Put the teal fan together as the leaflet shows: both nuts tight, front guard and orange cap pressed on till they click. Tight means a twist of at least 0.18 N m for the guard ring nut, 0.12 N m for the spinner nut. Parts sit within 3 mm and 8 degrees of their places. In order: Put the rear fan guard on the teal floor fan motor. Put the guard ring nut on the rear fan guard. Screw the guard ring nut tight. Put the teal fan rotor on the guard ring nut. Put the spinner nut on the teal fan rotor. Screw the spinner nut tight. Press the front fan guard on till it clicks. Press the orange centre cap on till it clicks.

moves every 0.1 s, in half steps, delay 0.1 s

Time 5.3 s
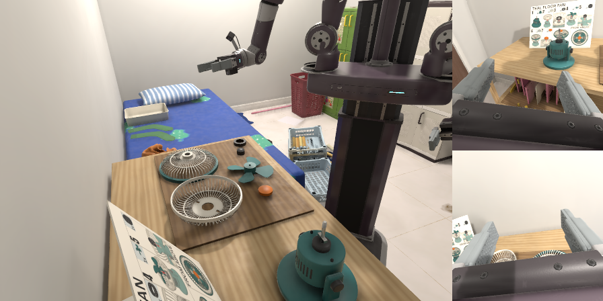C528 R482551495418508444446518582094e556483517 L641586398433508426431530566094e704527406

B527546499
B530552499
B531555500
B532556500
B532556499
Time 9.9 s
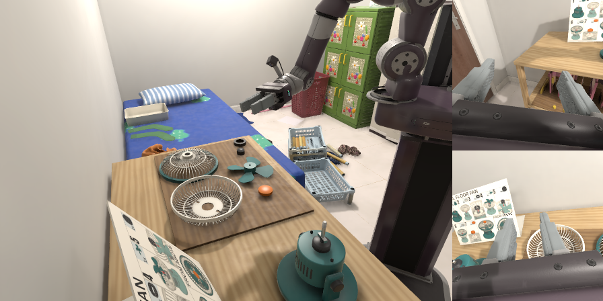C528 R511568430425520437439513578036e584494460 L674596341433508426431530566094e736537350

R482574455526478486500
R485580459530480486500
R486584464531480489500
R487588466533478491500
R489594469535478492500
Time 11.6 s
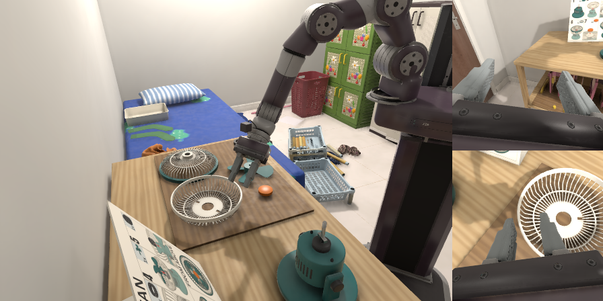C528 R504616411456568441413487548036e562515448 L673596341433508426431530566094e736536350

hold
hold
hold
R497508485500500498500
R495518468
R494528457
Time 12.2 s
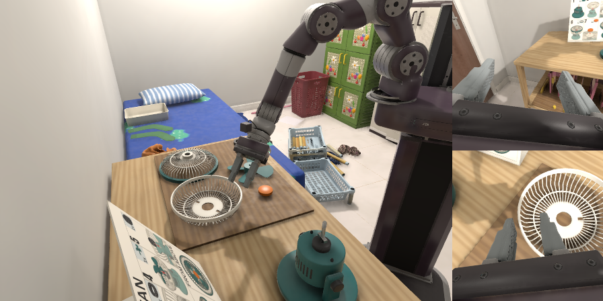C528 R503617409457568441413487548036e561517446 L673595341433508426431530566094e736536350

R494538457
R493540468
R494536480500500500500
R496534493
R498532500
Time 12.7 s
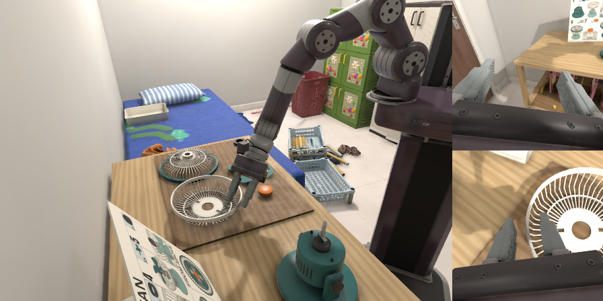C528 R501627400458569441413488548036e558527441 L673596341433508426431530566094e736536350

R500518502
hold
hold
hold
hold
R500498500500500500464
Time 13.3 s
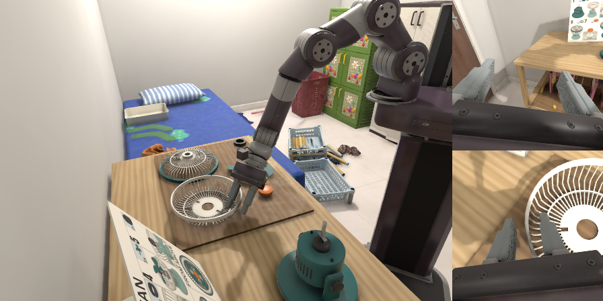C528 R501631400457569441413488548036e557529441 L673596341433508426431530566094e736536350

hold
hold
hold
hold
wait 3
R502476499500500498500
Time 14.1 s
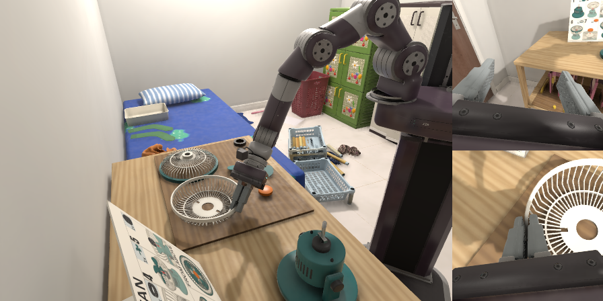C528 R501631400458569441413488548009e557529441 L673596341433508426431530566094e736536350

R500452492503502495500
R497436477509508488500
R495428460513512480500
R497426450516518477500
R504428448517524479500
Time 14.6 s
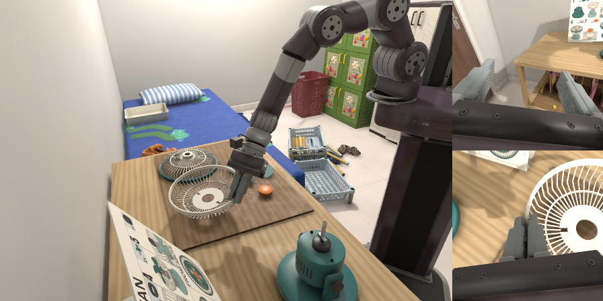C528 R500617394462577449416494554009e559516436 L673596341433508426431530566094e736536350

R516430448517526488500
R528430451516528493500
R545434459513532497500
R561440467512534503500
R573448476510532509500
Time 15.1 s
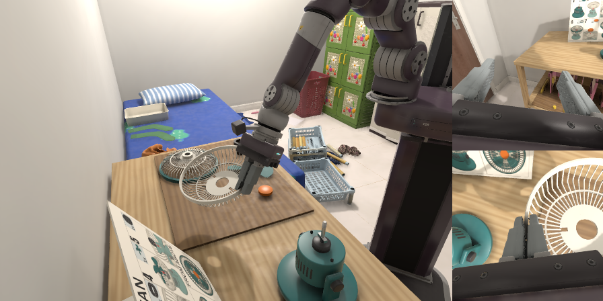C528 R508599381458586472434492574009e566495421 L673596341433508426431530566094e736536350

R584456485505532512500
R590466494500530516500e591484497 Le500500498
R592474501497526520500
R593478506490522524500
R590480509486520525500
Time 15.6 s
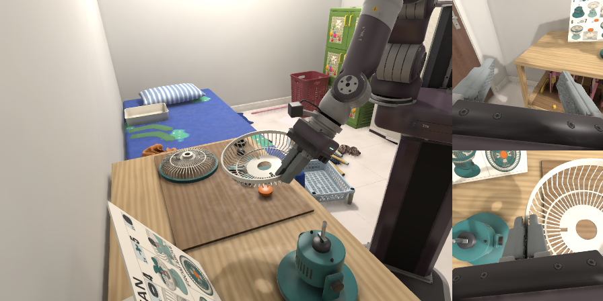C528 R533589379438577487461483590009e595488420 L673596341433508426431530566094e736536350

R578486508485514521500e559498512
R558490506486506515500e536494502
R530496503e518496500
Re506500499
R500500502500500500500
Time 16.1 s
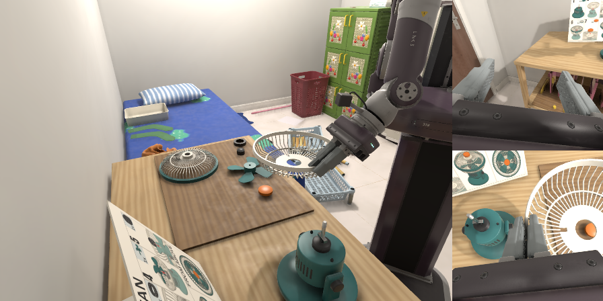C528 R546586380428568485468487594009e604488422 L674596341433508426431530566094e736537350

R500498502
R500496498
R502494476502500500500
R504492448
R505490419
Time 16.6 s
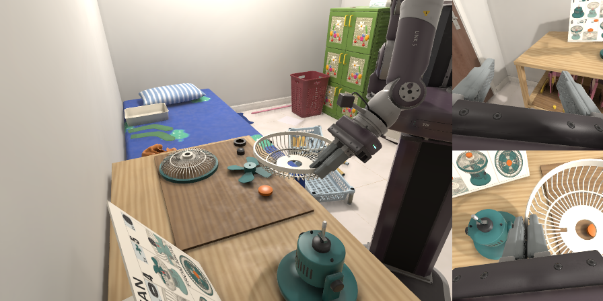C528 R546586375428568486469487594009e604488418 L674595341433508426431530566094e736537350

R505486400502498500500
R507486393
R507488393
R507488393500496500500
R507492393
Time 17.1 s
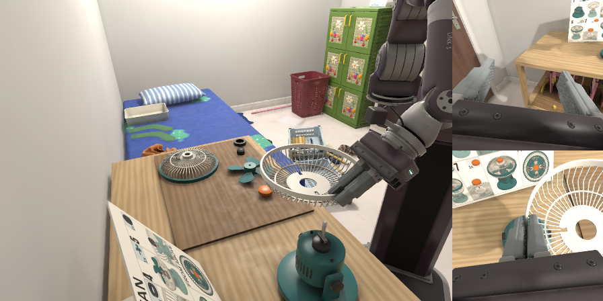C528 R548583349428568487469485594009e604492404 L674596341433508426431530566094e736537350

R506500397500498500500
R504510406500498500500
R503534437
R500554473
R499554494
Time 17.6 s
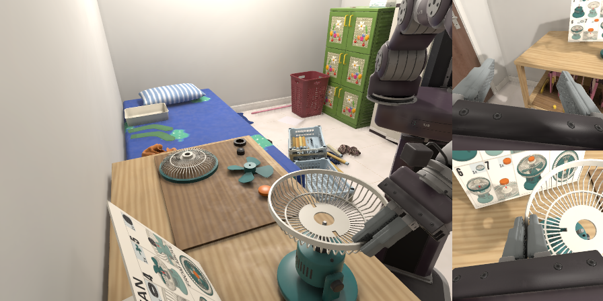C528 R550589326429569487467484593009e603504388 L674596341433508426431530566094e736537350

R500540502
R499520504
hold
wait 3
R499498504
R499496506
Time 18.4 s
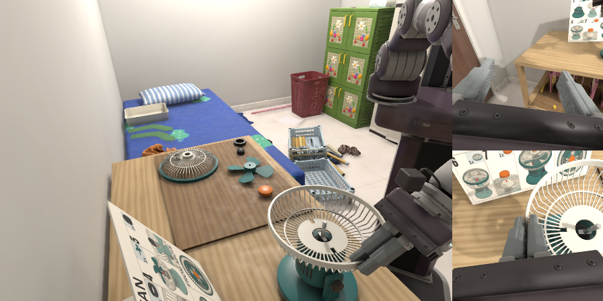C528 R550596325429569486467485593008e603511385 L674596341433508426431530566094e737537350

hold
R499498504
hold
hold
R501506502
R503514503
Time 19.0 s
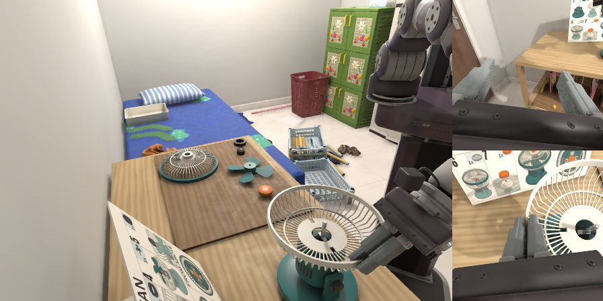C528 R550597326429569486467485593009e603511385 L674596341433508426431530566094e737537350

R503514503
R503512503502498499500
R501512502
R501512502500500500500
R499512504
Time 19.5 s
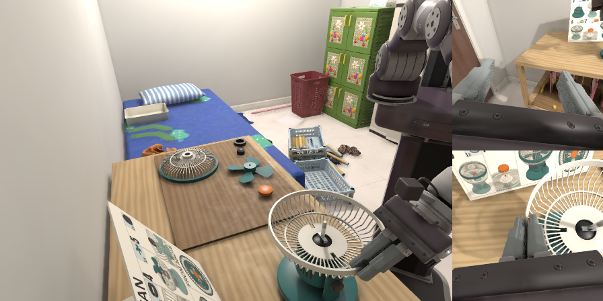C528 R550601326429569486466484593009e603513384 L674596341433508426431530566094e737537350

R499512504
R500510502
R500508502
R500504502
hold
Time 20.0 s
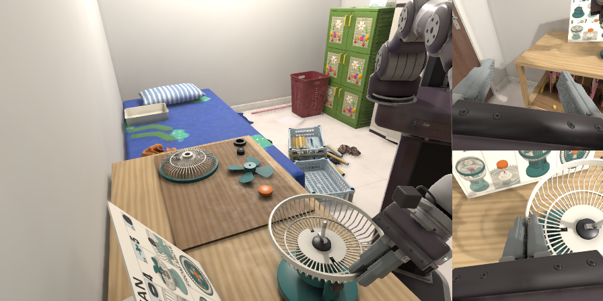C528 R550604326429569486466484593008e603515383 L674596341433508426431530566094e737537350

hold
R500498502500500500527
hold
hold
R499498504
R499494504
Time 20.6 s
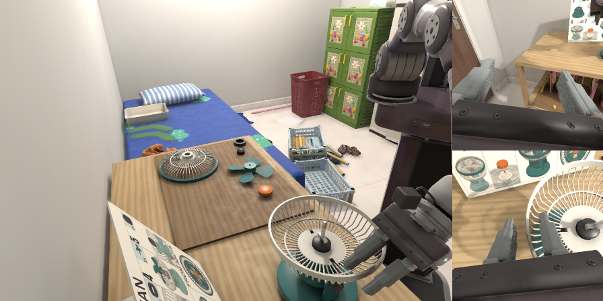C528 R550604326429569486466484593035e603516383 L674596341433508426431530566094e737537350

R499472504
R499448506498500500538
R490434516498504500500
R478432534500508500500
R459456560500514500500
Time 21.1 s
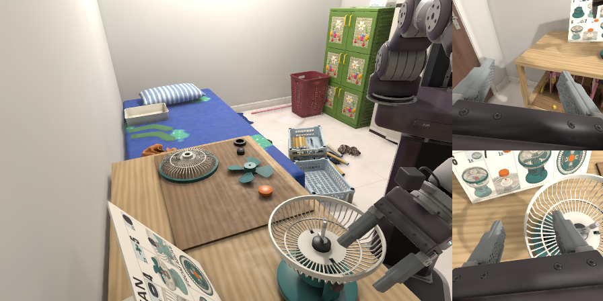C528 R549593328429569487468485593073e602505388 L674596341433508426431530566094e737537350

R441484583498520500500 L500498502
R435498594498522501500
R436500598498524501500
R440500599498524501500
R441500601498524501500
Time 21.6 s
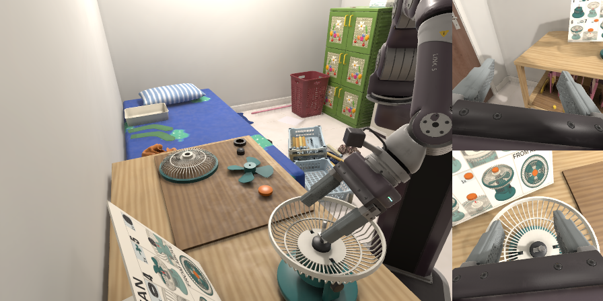C528 R535589347427569497483487598073e596500395 L674596341433508426431530566094e737537350

R445500604500524500500
R449502603500524500500
R451504603498524501500
R454504606498522501500
R460504610498522501500
